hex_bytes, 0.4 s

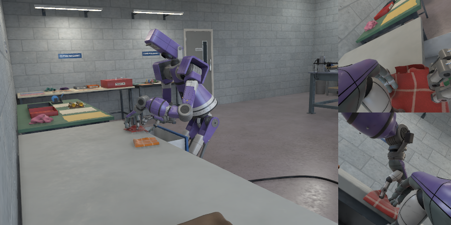R -176 451 1916, -67 59 -46, -49 -81 -33, 57, tips 15 12 125, 21 84 126, 4 84 126, -12 85 122. L -267 439 1860, -1 100 0, 87 1 -49, 44, tips 15 -17 124, 21 -76 126, 4 -76 125, -12 -77 122. Base. Camera 1257, -1 18 98, 100 5 0

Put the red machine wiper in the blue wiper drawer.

80E8A49317CD7EC80A6678007DB80080080080080080080080080080080C8017FF8008008008A58008008007FF8057F2800800800800800800800800800
